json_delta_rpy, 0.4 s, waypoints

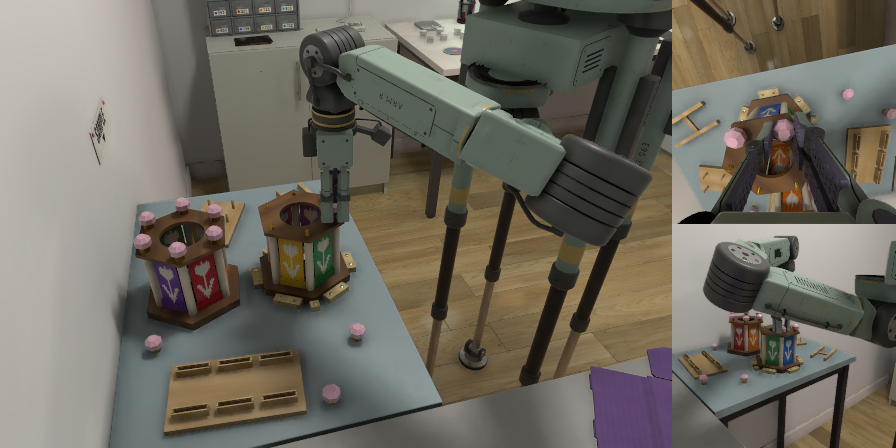R 515 -100 159, 0 0 -100, 61 79 0, 24. Base. Camera 958 420 617, -53 -61 -59, -76 66 -1

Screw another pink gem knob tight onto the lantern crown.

{"arm": {"position": {"x": -0.5, "y": 0.0, "z": 0.0}, "rotation": {"roll": -0.4, "pitch": 0.3, "yaw": -10.2}, "grip": 0.32}, "base": {"forward": -0.1, "left": 0.1, "turn_left": 0.0}}
